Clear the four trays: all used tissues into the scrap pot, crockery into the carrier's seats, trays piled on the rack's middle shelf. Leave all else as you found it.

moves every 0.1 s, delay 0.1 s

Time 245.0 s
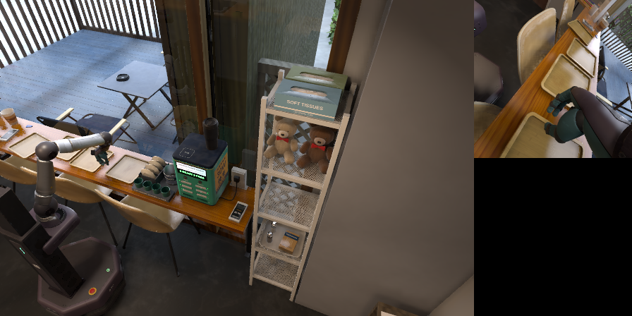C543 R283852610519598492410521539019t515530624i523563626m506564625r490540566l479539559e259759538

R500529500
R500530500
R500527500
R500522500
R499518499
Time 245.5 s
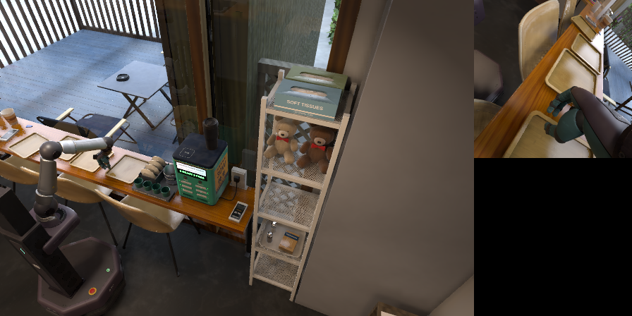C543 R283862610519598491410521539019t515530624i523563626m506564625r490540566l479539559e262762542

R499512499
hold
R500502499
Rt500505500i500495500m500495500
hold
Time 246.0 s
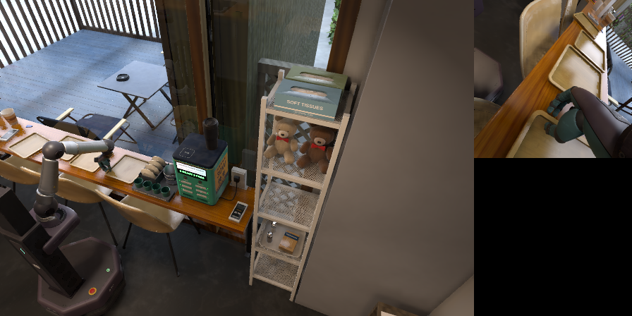C543 R283866610519598492410521539019t515530624i523563626m506564625r490540566l479539559e263762543

Ri500494500m500495500
Rt500504500i500494500m500495500
Rt500504500i500498500m500495500
Rt500500499i500498499m500499499
Rt501509497i499495498m500497498r500500499l500501499
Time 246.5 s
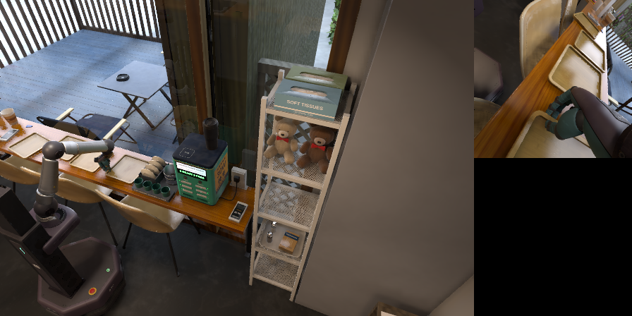C543 R283866610519598492410521539008t515534624i524557626m506557625r490540566l479539559e263762543

Rt502517494i498491497m499493496r500500497l501501498
Rt503521492i498489496m499491496l501500497
Rr500500497l501500497
Rt502520492i498489496m500491496r500500497
Rr500500497l500500498
Rr500500497l500500498
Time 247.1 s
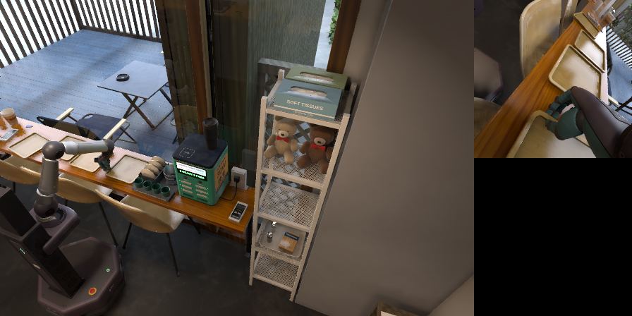C543 R283866610519598492410520539005t515536624i524556626m507556625r490540561l479539555e263762543

hold
Rr500501497l500501498
R499499498
R495499494
R488499487500502500500r499501499l500501499
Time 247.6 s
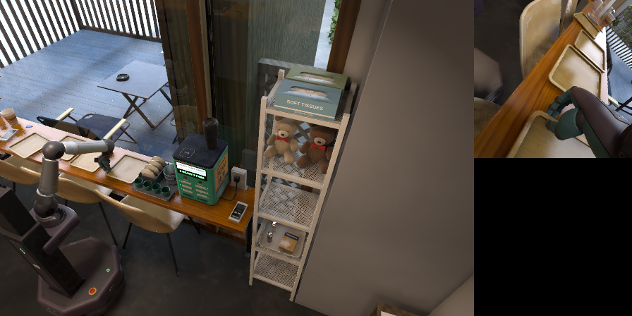C543 R283866610519598492410520539005t515536624i524555626m507556625r490541557l479540552e263762542

R480499479500503500500
R473499471500504500500
R469499467500504499500t503521492r500502499l500501499
R466499464
R466499464500502500500
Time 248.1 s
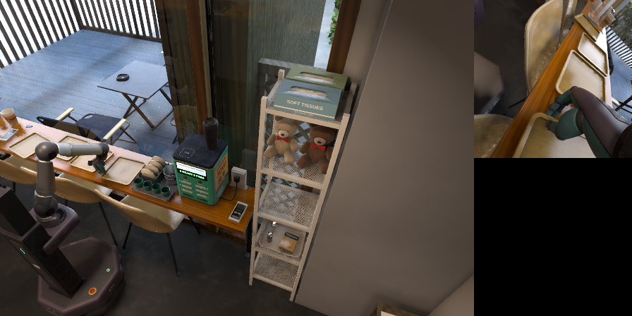C543 R274866601519598491412521543005t514536624i524554625m507556625r490542556l478542551e255757534

R467500464
R471500468
R477499473
R484499481
R491499488
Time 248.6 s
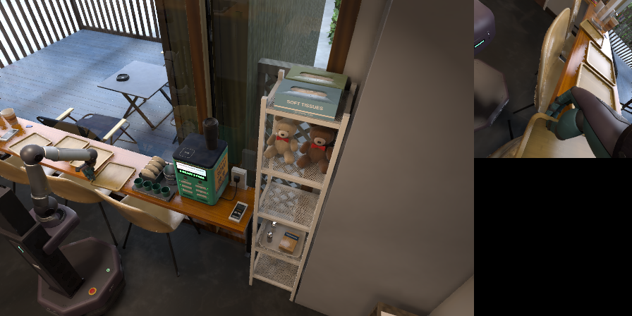C543 R262866589518598491413520544005t514536624i524554625m507556625r490543556l478542551e246754524

Rt505521492i498491496m498490495
hold
hold
hold
Rt503511497i499496499m500495498
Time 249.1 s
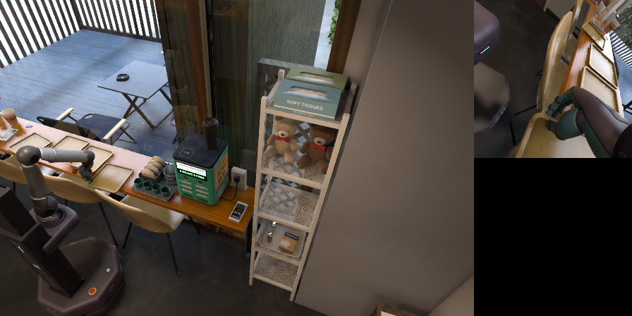C543 R260866587518598491413520544005t514536624i524554625m506557625r490543556l478542551e245753524

Rt501500500i500500501m501500500
Rt500498500i500502500m500502500
Rt500496500i500504500m500504500
Rt500495500i501510500m499506500r500499502l500499501
Rt501496500i500507500m500505500r500497503l501497503
Rt501499500m500502500r500498506l500499504
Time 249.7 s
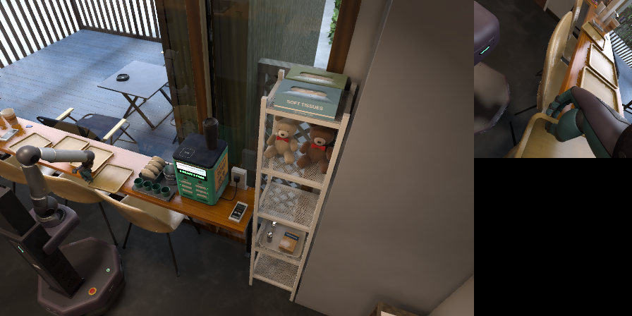C543 R260866587518598491413521544017t513530624i524562626m506562625r490542557l478541551e245753524

Rr500499504l501498504
R500495499t501501500l501499505
R500487499r500500502
R502477504501499501500r500500502
R505470513502499503500r500500502l500500502
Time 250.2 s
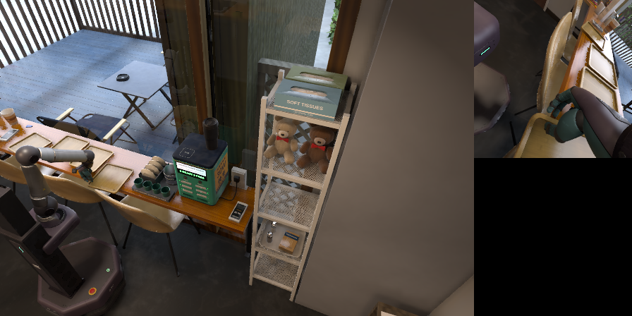C543 R260864587518598491413520544018t515530624i524563626m506563625r490540563l479539558e243753522

R509471529503498508500r500500502
R512478549505498513500r500500502
R515486565507497517500
R517491574509496519500r500500501e550523553
R518493577509496520500
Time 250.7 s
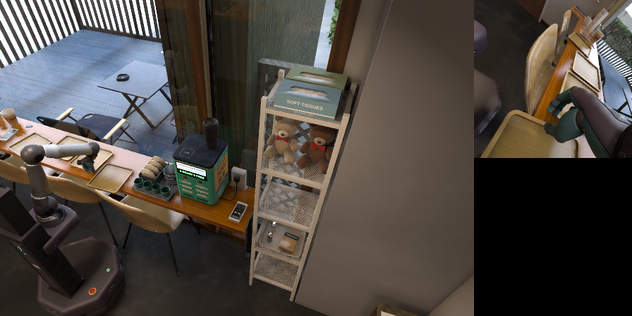C543 R264855603504600497409505542018t515530624i524563626m506563625r490540565l479539560e255757533

R518493578509496520500
R515495565508497517500
R510497543506498511500
R505498521
hold
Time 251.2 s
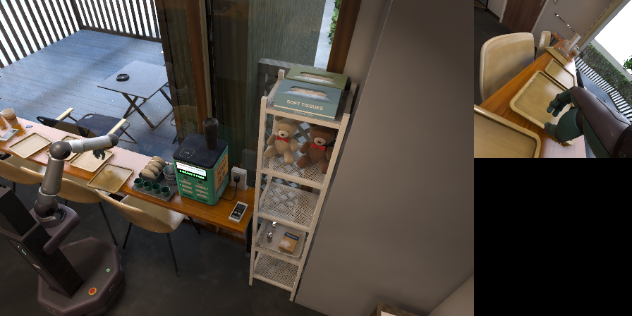C543 R269853629482598506409481537018t515530624i524563626m506563625r490540566l479539560e270768549

hold
hold
hold
hold
R500508500
R500517501
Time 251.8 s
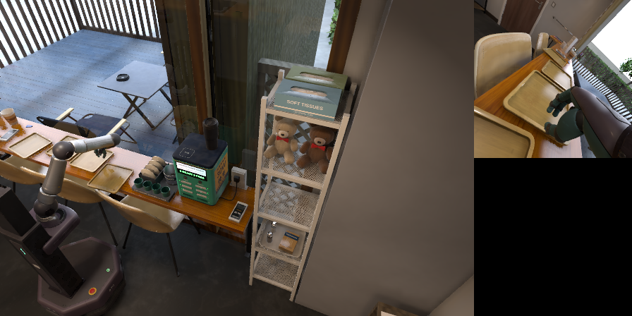C543 R269853630481598508409479537018t515530624i524563626m506563625r490540566l479539560e271769549

R500527502
R500532502
R500531501
R500525500
R499516499
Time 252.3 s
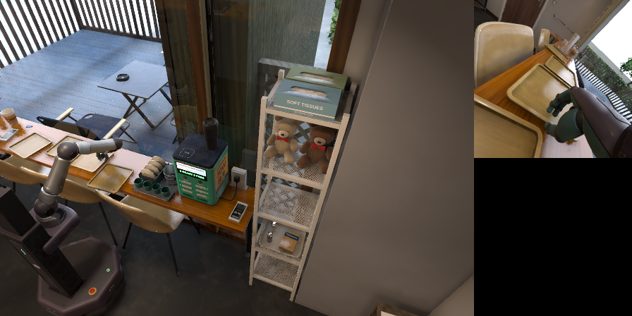C543 R269864631481598508409479537018t515530624i524563626m506563625r490540566l479539560e274773553

hold
R500503499
Rt500505500i500494500m500495500
hold
Ri500494500m500495500
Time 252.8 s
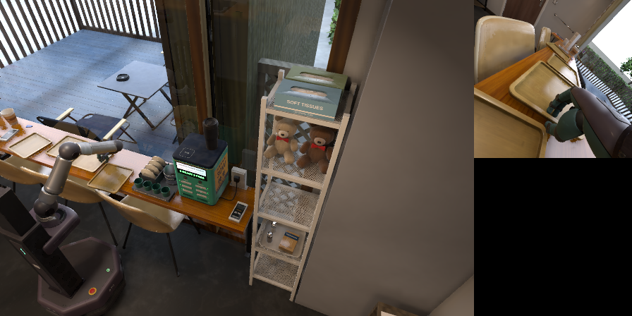C543 R269866631481598508409479537011t515534624i524559626m506560626r490540566l479539560e275774554

Rt500504500i500494500m500494500
Rt500499500i500494500
R500501499500500500500i500499499m500494499
Rm500493499
Rt501510498i499493498m500496498r500500499l500500499
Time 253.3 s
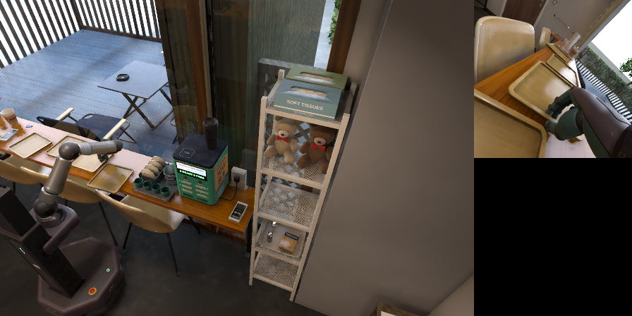C543 R269866632481598508409479537008t515533625i524556626m506556626r490540566l479539560e275774554

Rt502519494i498489497m500494496r500500497l501500497
Rt502525491i497487496m499491495
Rt502523491i496487495r500500497l501501497
Ri496486494r500500497l501500497
Rl500500498
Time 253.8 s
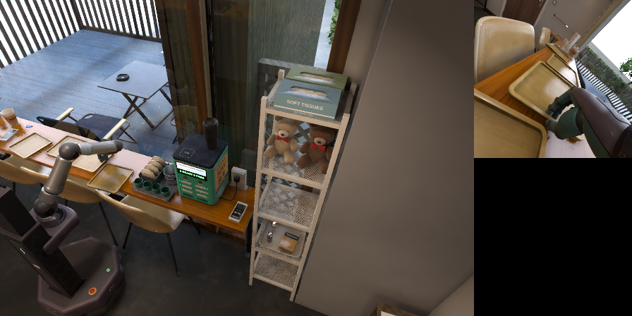C543 R269866631481598508409479537004t515536624i524555626m506555625r490540562l479539556e275774554

Rt503521492r500500497l500500498
hold
Rr500501497l500501498
hold
R501500498
R503492496499500496500i496486494r499501499l500501499
R505484492497500493500
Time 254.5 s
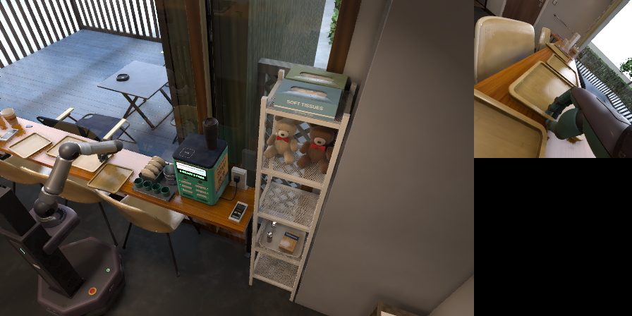C543 R269866631481598507409480537004t515536624i524554626m506555625r490541557l479540552e275773554

R510478484497500491500
R515478476497500491500r500501499l500501499
R523482466497500493500
R529486459497500495500
R533488454498500496500
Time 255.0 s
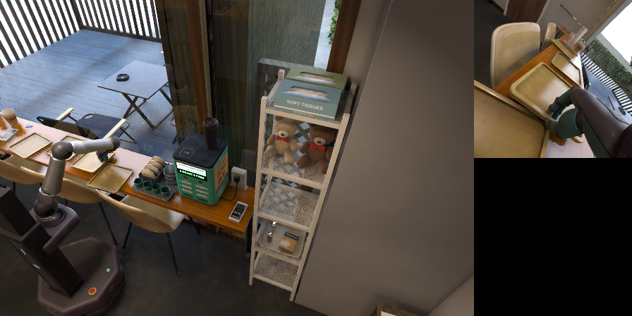C543 R276859621492600503408491538004t515536624i523555626m506555625r490542556l478542551e269767546

R534489451498500496500
R535490451499500496500
R535490450499500496500
R535490450498500497500
R533493453499500499500
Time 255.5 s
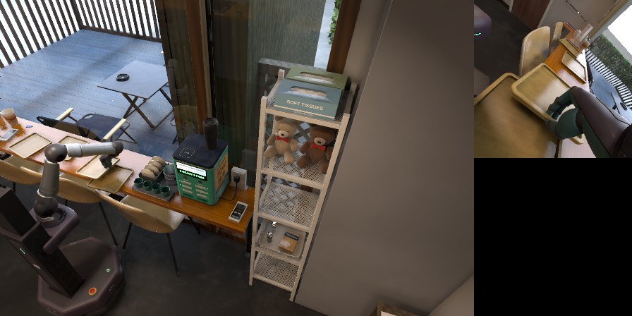C543 R291855602497600502408497538004t515536624i523555626m506555625r490542556l478542551e268762537

R527507464502500507500e516506495
R520522478506500516500t501521492i497484494m500493497r500501500e532517504
R511523490506500516500e533519507
R507515495
R508505496503500506500
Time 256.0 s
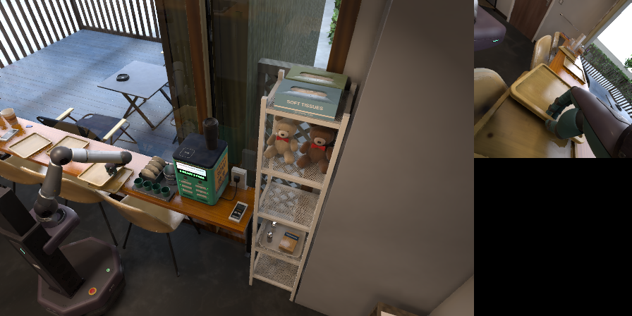C543 R298860593483598507409482538004t515536624i523555627m506555626r490543556l478542551e276766536

R514501494503500505500
R524500491503499508500
R532500489504500509500
R535500487503500508500
R535499487
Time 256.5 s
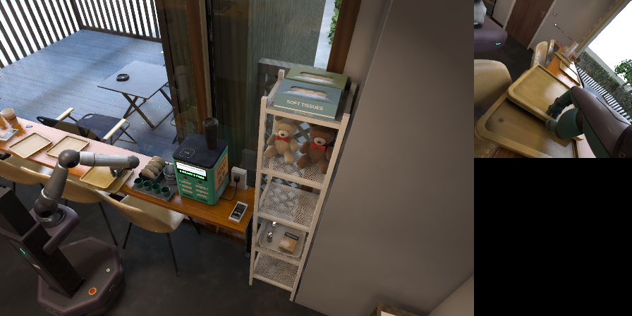C543 R307861590474596511412472537004t514536624i523554626m506555626r490543556l478542551e285772536

R532499489501500501500
R528499490499500498500
R521502493498500495500t503521492m499491495
R513504495497500492500
R506504498497500493500
